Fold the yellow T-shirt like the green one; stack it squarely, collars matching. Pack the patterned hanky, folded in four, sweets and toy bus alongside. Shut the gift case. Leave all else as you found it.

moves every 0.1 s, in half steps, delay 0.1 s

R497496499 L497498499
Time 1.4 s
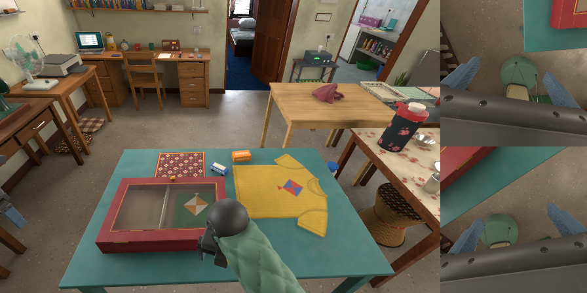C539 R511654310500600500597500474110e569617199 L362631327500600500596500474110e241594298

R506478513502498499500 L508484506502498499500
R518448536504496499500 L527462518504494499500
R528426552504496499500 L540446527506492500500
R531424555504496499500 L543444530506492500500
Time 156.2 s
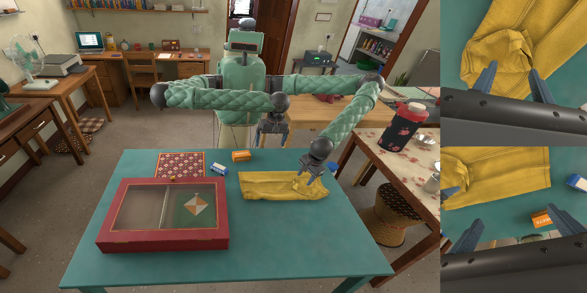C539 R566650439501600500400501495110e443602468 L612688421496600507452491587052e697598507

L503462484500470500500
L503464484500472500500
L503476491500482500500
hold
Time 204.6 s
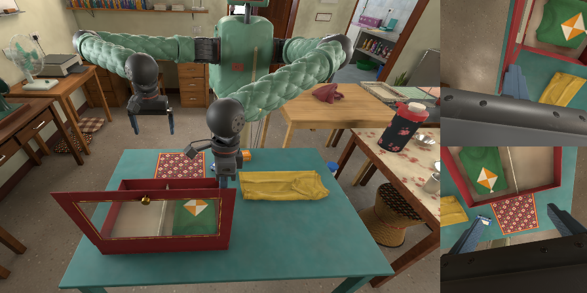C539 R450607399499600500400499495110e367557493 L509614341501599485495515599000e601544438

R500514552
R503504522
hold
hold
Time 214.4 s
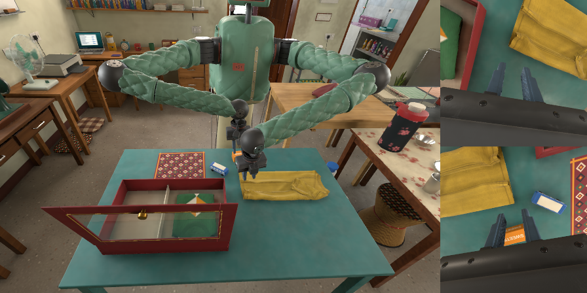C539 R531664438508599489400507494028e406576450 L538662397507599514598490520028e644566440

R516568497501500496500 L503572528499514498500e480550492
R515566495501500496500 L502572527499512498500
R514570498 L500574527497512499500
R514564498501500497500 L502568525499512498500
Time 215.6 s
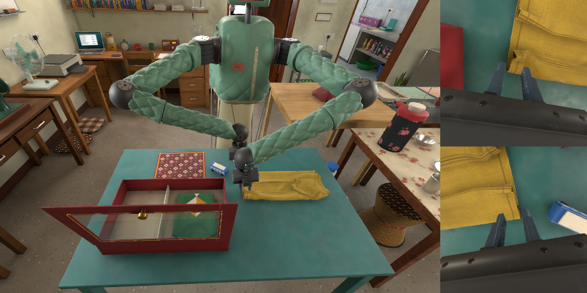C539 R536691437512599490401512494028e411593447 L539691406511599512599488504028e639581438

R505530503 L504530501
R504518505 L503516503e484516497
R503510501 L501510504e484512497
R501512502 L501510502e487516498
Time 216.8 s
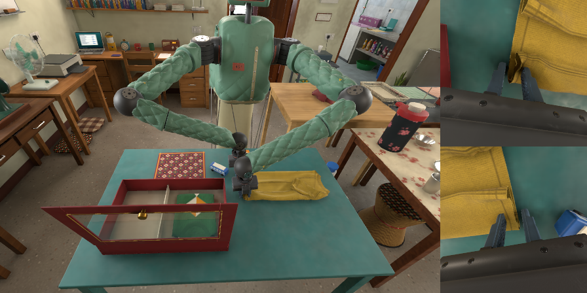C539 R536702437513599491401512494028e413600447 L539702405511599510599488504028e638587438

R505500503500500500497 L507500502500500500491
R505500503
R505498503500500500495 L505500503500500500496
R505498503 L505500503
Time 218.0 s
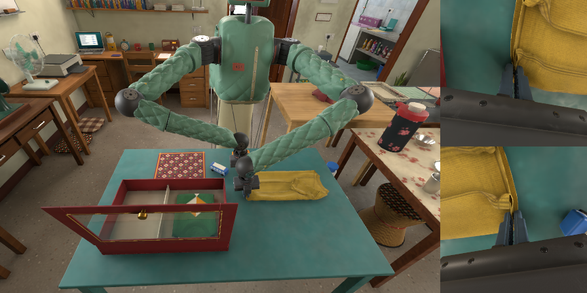C539 R538702437513599491401513494005e415601446 L541702405512599510599487504005e639587439

R505500503 L505500503
R505500503 L505500503
R508500504 L505500503
L505500503
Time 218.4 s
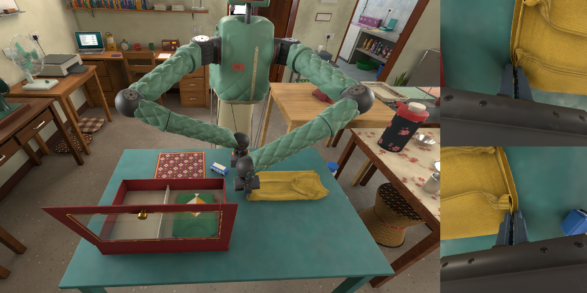C539 R538702437513599491401513494004e415601446 L542702405512599510599488504005e640587439

R503500503
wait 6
R503498503
hold
hold
hold
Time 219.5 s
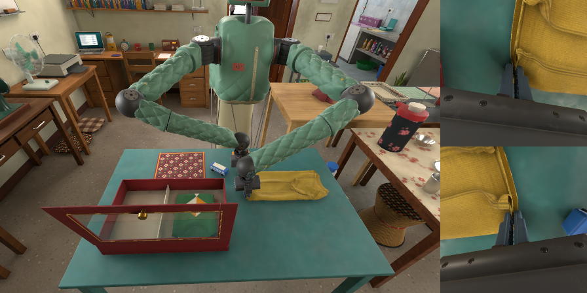C539 R539702437513599491401513495004e415601446 L542702405512599510599488504005e640587439

R505474503499500504500e515482489 L505474503504500505500
R507448502499500509500 L507448502506500511500
R513434502497500511500 L513434502508500512500
R516438503499500511500 L516438505508500510500e530486509
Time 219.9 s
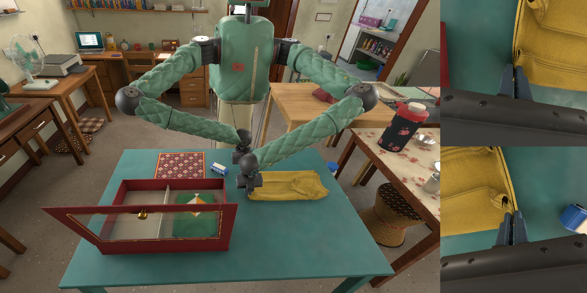C539 R540694437508599490400508495004e418595443 L543694405506599514600493504005e646584441

R522438503499500511500 L520438504508498510500e535484512
R527440504499500511500 L522440503508498510500e538486513
R530444503499500511500e544468475 L530446503509498510500
R537446503499500511500e555470474 L537446503509500510500
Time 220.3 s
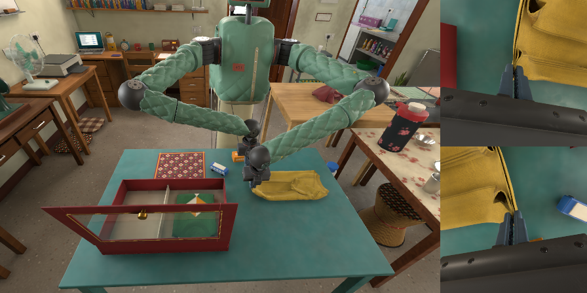C539 R544684437502599489400501495004e423589440 L547684406500598519600499505005e652580443

R542446501499502509500e559468474 L540444501508500510500
R547456508499500509500e561474474 L544454507508500510500e549508520
R550454505499500509500e565474474 L549454503508498510500
R552456504499500511500 L552456504509498510500
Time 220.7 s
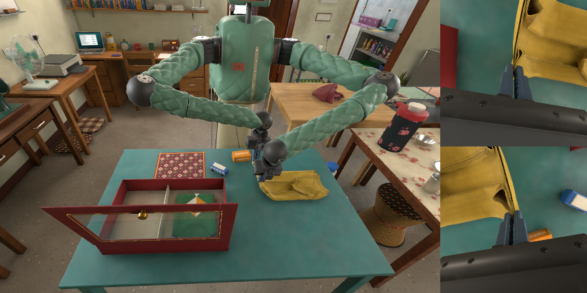C539 R554672438494599488400494495004e438580434 L557672406492597525600507506005e667577450

R556460503499500511500 L554460505509500508500
R558462504499500509500 L556462503507500508500e544504526
R559468506499502509500 L558468504508498510500
R563470505499502509500 L563472505508498510500
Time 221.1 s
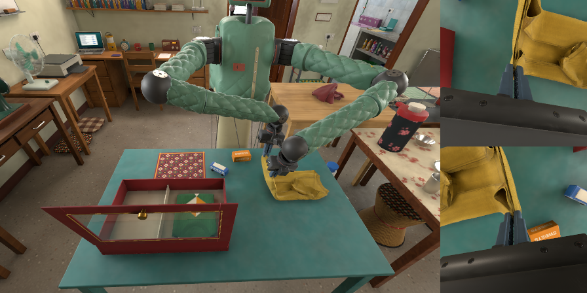C539 R565666438488599488401488495004e450576431 L567666406486595529599512506005e676576455

R564478504499500509500 L563478507505498509500
R566478504499500509500 L564478502503500510500
R566484504499500509500 L564482504501500510500
R565488506499500509500 L565488506501498508500e543502534
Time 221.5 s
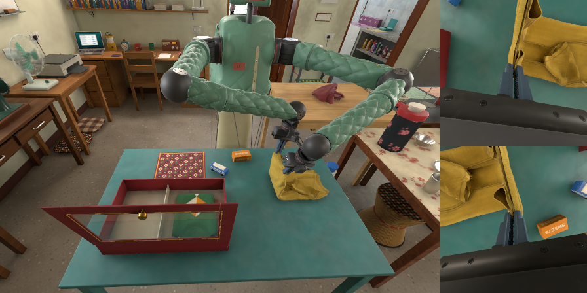C539 R579661439481597487402481496004e468573428 L581661407479592532598520508005e688578464

R567492505499500509500 L565494506499498509500e543500534
R567496505499500509500 L564496504499498509500e539506536
R567502505499500509500 L564502504501498508500e537518536
R564506504499500509500 L564504502501498508500e535518535
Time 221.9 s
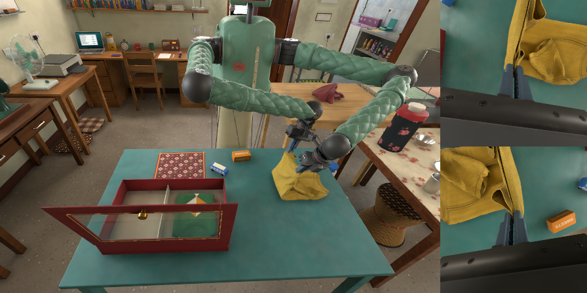C539 R595661440474596486404473496004e490572427 L597661408472591531596527509005e701578476

R564510504499500509500 L562510503501498508500
R561514505499502509500 L560514504499498509500
R561518505499502509500 L558518504499498509500
R558522504499500509500 L559522506499500509500e525524532
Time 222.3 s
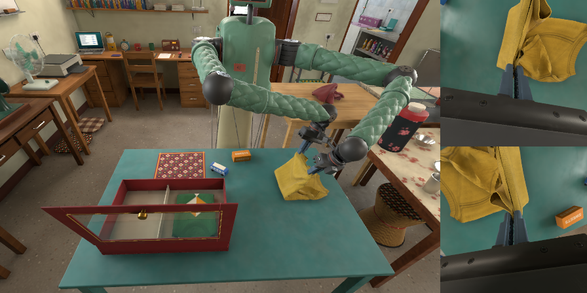C539 R607664440468594486406467497004e503574429 L609664408466589531594532510005e707580482

R556526503499500509500 L554526505501500508500e519522525
R550530505499500509500 L550528505501498508500e516522522
R546534506499500509500 L544534505501498508500e513528519
R543534503498500507500 L543534503499498509500e509530516
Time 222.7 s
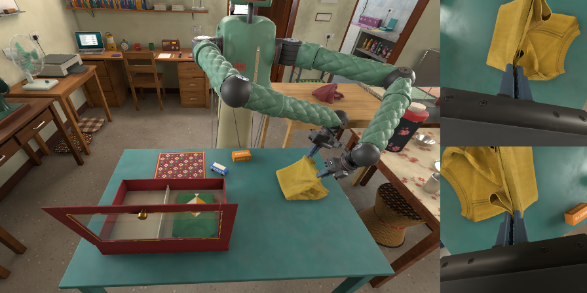C539 R619670441461591486408461498004e519578432 L620670409460586531592538511005e713584490

R539538504498500507500 L539538502499498509500e506532513
R535540503497500509500 L535540503499498509500e502532508
R531542505497500509500 L528542503499498511500e502530508
R527544504499500509500 L526542502499498509500
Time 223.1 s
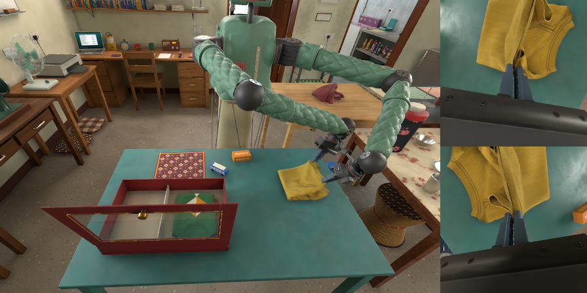C539 R627679441455588485411454499004e532584437 L628679410454584530589544512005e716589495

R520548504499500509500 L520548504501498508500
R515546501499500509500 L513548502501498508500
R509548503499500509500 L509550501499498509500
R505544503498500507500 L505544503499498509500e488532489
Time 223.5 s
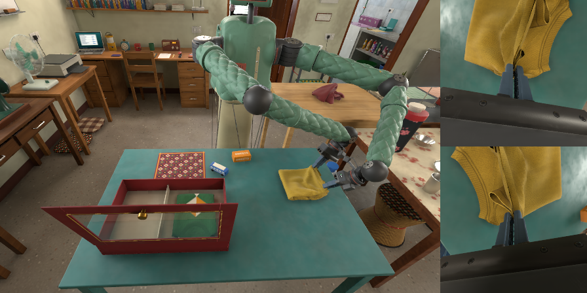C539 R632690442448584484415448499004e544593443 L633690410447580529585551513005e716596497

R501528502499500504500 L501528504
hold
hold
hold
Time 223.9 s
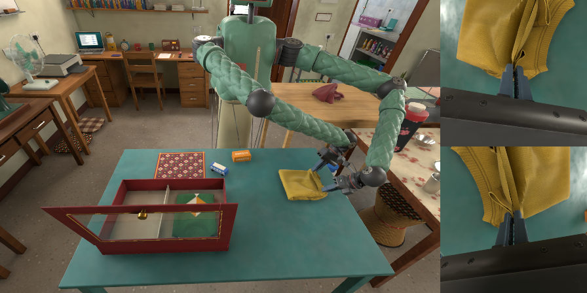C539 R632694442447583484416446499004e546596444 L633695410445579528584553514005e716597497

hold
hold
R498498501 L498496501
R496498501 L496496499
hold
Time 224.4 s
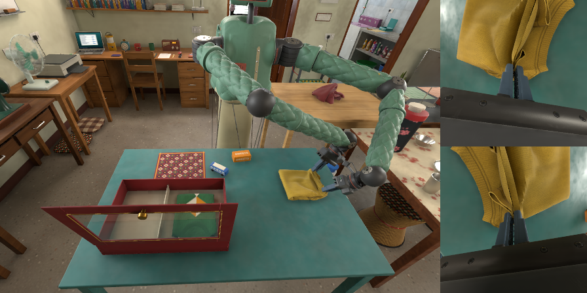C539 R632694442447583484416446499004e546596444 L633694410445579528584553514005e716597497

hold
hold
R501500502 L503498503499500503500
R503502503501500502500 L505502503497500503500
R506502504503502501500 L508504504495498504500
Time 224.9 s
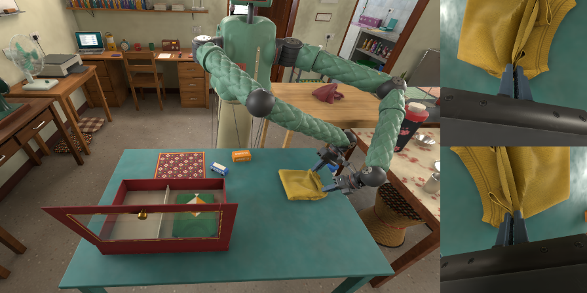C539 R632695442447583484416446499004e546596445 L634695410445578528583554513005e716598498

R506502504503502501503 L508502504495498504500
hold
R501498502500500500505 L501496502498500501505
L498496501
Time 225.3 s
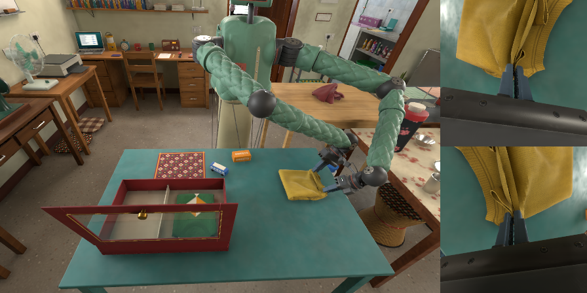C539 R634696442446583486417445499009e547597445 L635696410443578526582556513005e717599500

hold
L499496503500500500497
L499496503
hold
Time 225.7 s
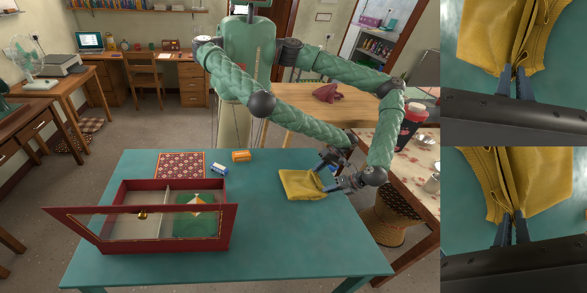C539 R634696442446583486416445499009e548597446 L635695410443578525582556512005e717599500

L498496501499500498504
hold
L499496503500500500500
hold
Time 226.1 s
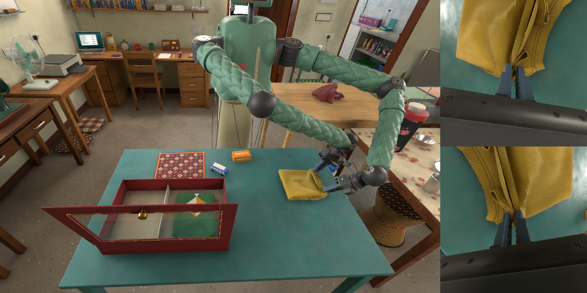C539 R634696442446583486416445499009e548597446 L635695410443578525582556512009e717599500

R498496501500500500506 L499498503500500500505
hold
hold
R497498503
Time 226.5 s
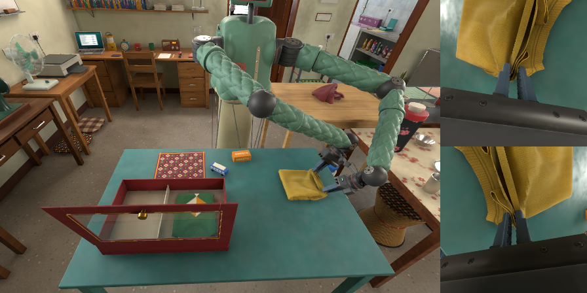C539 R634696442446583486416445499015e548597446 L635696410443578525582556512014e717599500

hold
hold
R499496503
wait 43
R499496503 L498494501
R503488503 L504488499
R508482504499500498500e511512509 L510482497
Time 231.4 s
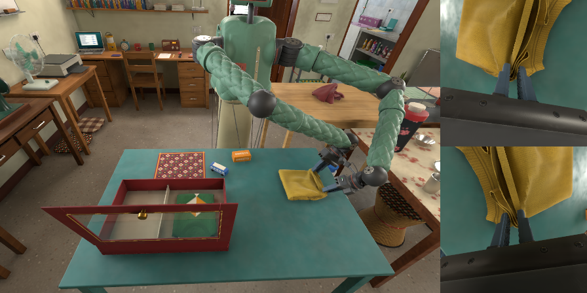C539 R634695442446583486416445499015e548597446 L635695410443578525582556512014e717599500

R510476505e511516509 L514478498
R511478507e509520510 L511476496
R511478507e512520511 L511476496
R510476505499500498508e507516508 L511474494499500498508
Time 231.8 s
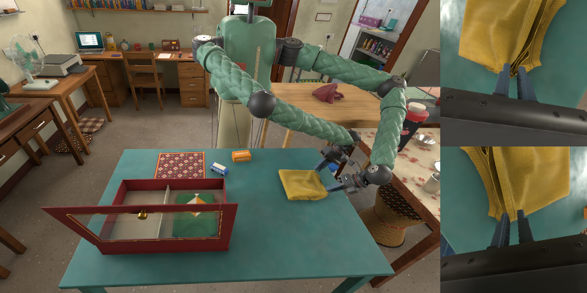C539 R636692443446583486416446499015e548598446 L638692409443578525582556512014e718597501

R504462507499500492500 L510462492499500492500
R497448509501498483516 L507450489501502483513
R494440508501498479500 L504440486501504479500e487470473
R495444510502498480500 L502442487500504481500e487468475
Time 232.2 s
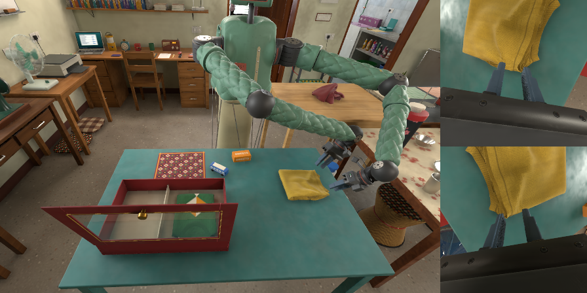C539 R638685444451586486413451499031e544596443 L640685407447581526585551512030e719594501

R496462508500500487500 L502462493500502487500
L503484501
hold
hold
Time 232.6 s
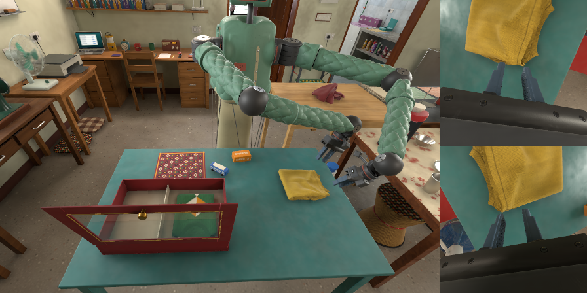C539 R637678445460591486409460498031e538592440 L641678405456586527590543511030e718588499

R472478503503500491516 L479480499494500489508
R442458504505500482532 L458462495489500478516
R425446501505500477500 L446452495486502475500
R425448503505500477520 L448452496487502475514
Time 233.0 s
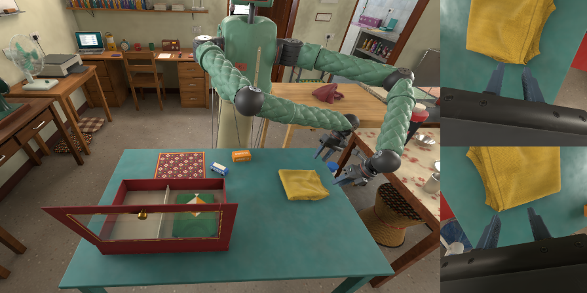C539 R633674445465593487406465497058e529590436 L638675404462589524592537509040e717586497

R432450505505500477500 L454456496487500475500
R436452504505500477516 L456456495487500475508e474466460
R436450504505500477500 L458456495486500475500e470462459
R434450503505500477516 L454452494487500475508
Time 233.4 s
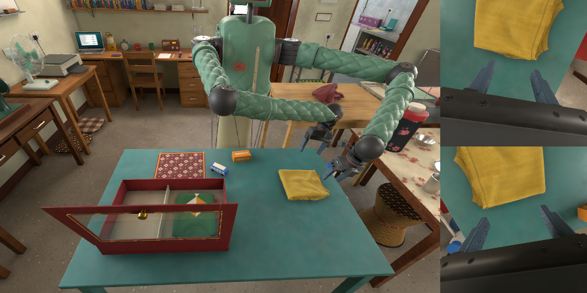C539 R616663445484598491401483496094e500586428 L627665403481597514598518506062e713576490

R432450503505500477500 L452452495487500475500
R436450504506500479500 L454452496487502475500
R458468505504500488500 L472472499
L488488502496500495500
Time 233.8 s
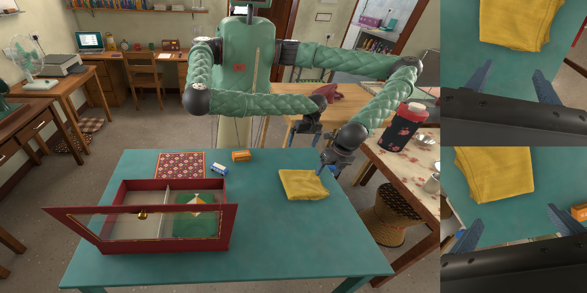C539 R603653445500600495400499495110e480585427 L618656401499600505600501505070e707569483

hold
L503498503500500500500
hold
hold
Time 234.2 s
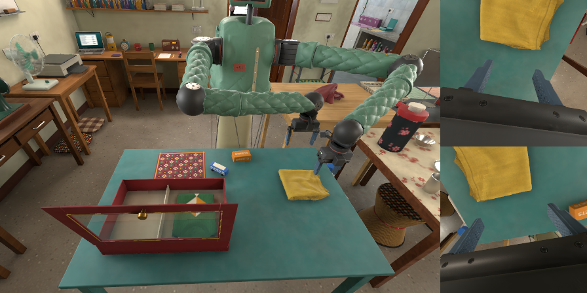C539 R603653446500600496400499495110e480585427 L618656401499600505600500505070e707570483

R490496501 L492494501
R490496501 L492494502
hold
hold
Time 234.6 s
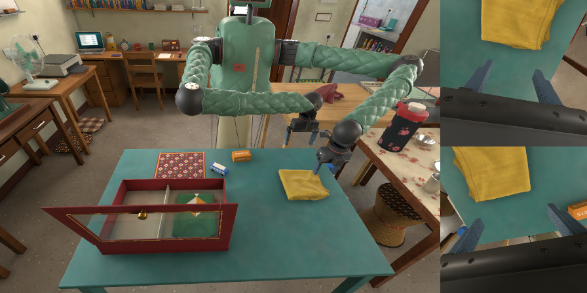C539 R602653445500600496400499495110e479585427 L617655401500600505600500505070e707569483

hold
hold
R495500504499516498496 L492500501
R494504506499532496491 L487502500501500497497
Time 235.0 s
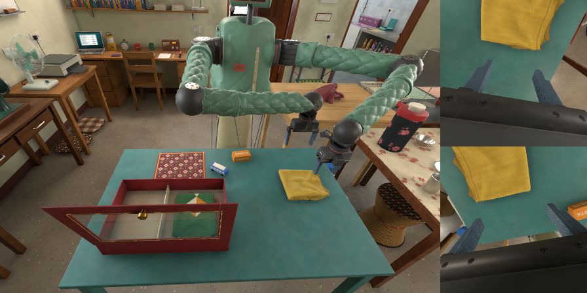C539 R602653445500600495400499496110e478585427 L617655401499600505600500505070e707569483

R492506507500540494500 L487502500
R493504504500540494496 L487502500502500499500
R493504504500540494500 L489504499502500499500
R496504508500540494496 L489504499501500497496
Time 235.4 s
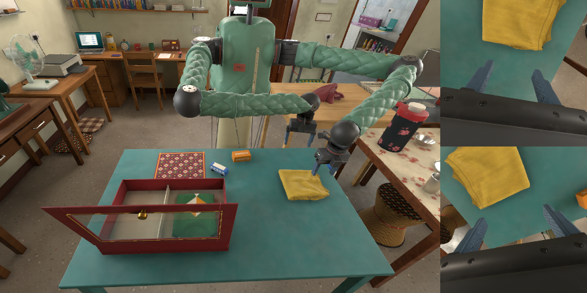C539 R601655446502600495403503524097e476589427 L615657400500600506600499505067e705570480

R496506506500540494500 L490504501501500497500
R494506506500540494495 L489502499502500499500
R491504505501540496500 L489502499502500499500
R491504505501540496496 L487502500501500497497
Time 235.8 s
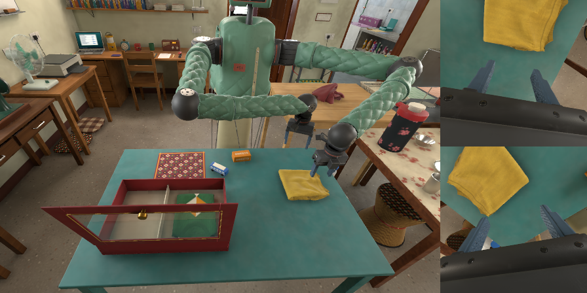C539 R600656447505600494414507551088e474592428 L613658400501600507600498505063e703570478

R493504504500540494500 L487504500501500497500
R494506506500540494496 L489504497502500499500
R494506506501538496500 L489502499502500499500
R494506506501538496495 L489502499501500497497
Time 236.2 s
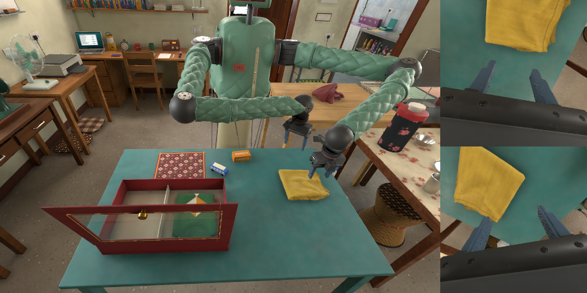C539 R599658448507600493433510573080e472596428 L611660399502600509600497505060e701571476

R493506504500540494500 L487502500501500497500
R493504504500540494496 L487502500
R493504504498540494500 L489502499502500499500e481502481
R493504504499540496496 L489504499504500499496
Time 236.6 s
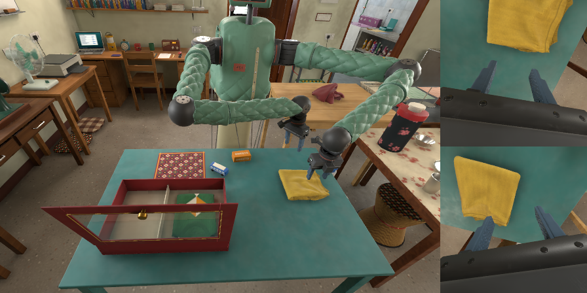C539 R598660448509599491457512590071e470600429 L609661399503599510600496505057e698571474

R493506504501540496500 L489502499
R492506507501540496495 L490506501501500497500
R493504504500540494500 L489504499501500497500
R493504504500540494496 L487504500501500497497
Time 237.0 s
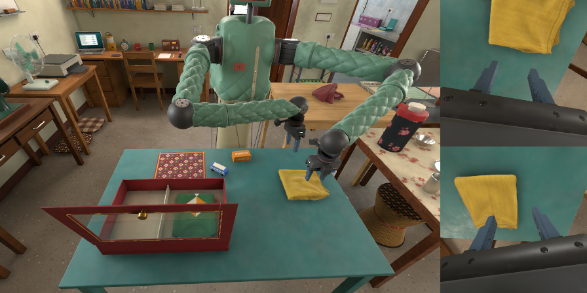C539 R597661449509599488485513598062e469603430 L607662398505599512600495505053e696571471

R493506504500540494500 L487502500501500497500
R493504504500538494496 L489502499
R492506507501540496500 L489504499502500499500
R492506507501540496495 L489504499504500499497
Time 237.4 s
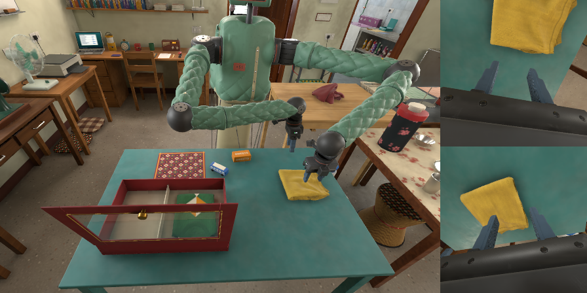C539 R596663449510599486514512598054e467609431 L605663397506599513600494505050e694572469

R494504506500540494500 L489502499
R493504504500540494496 L489502499501500497500
R491506505499540496500 L489502499
R490508503501540496500 L487504500501500497497
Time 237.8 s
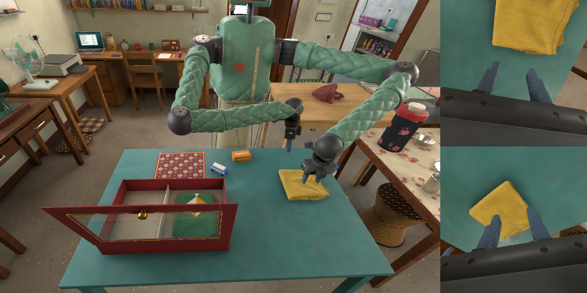C539 R595664450509598484539511591045e467612432 L604665397507599515600493504047e692572468

R492512496500538494500 L487512506
R493520492501536491500 L485520511501500497500
R494524489503536489500 L484524516
R494524487503536489497 L482524516499500498500
